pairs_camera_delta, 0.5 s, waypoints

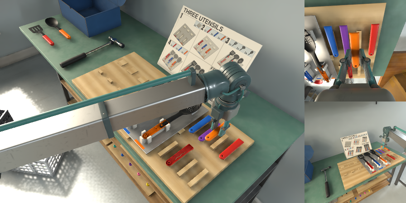R 227 94 864, 0 70 72, 63 55 -54, 21. Base. Camera 776, 0 -70 -71

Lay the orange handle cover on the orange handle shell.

position x=-159 y=-26 z=+7 rotation rx=+0.0 ry=-0.1 rz=+0.0 grip=-21 | base forward=+0 left=+0 turn_left=+0.0
